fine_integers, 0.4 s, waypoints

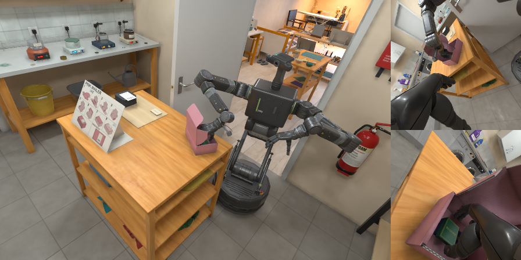R 471 -284 905, -18 -19 -97, 72 -70 0, 68, tips 15 5 125, 24 88 126, 6 89 126, -10 40 66, -22 39 59. L 441 141 1022, 26 -2 -97, -1 100 -2, 96, tips 15 12 123, 21 -105 124, 4 -106 125, -12 -107 122, -28 -103 103. Base. Camera 1514 59 1807, -74 -29 -60, -44 89 11
47089,-28409,90507,27778,11772,-3658,6834,1464,492,12456,2370,8773,12551,628,8879,12579,-968,4034,6602,-2167,3907,5917,44073,14121,102177,-135,28811,-263,9600,1485,1233,12290,2063,-10546,12428,365,-10576,12522,-1247,-10694,12181,-2815,-10313,10297,0,0,0

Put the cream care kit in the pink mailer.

47046,-28398,96311,27772,11786,-3659,6874,1471,502,12459,2367,8794,12550,623,8900,12581,-972,4030,6554,-2124,3900,5867,44047,14123,102192,-137,28807,-270,9554,1475,1274,12252,2060,-10585,12414,360,-10584,12521,-1242,-10721,12189,-2805,-10404,10273,-2,-4,4
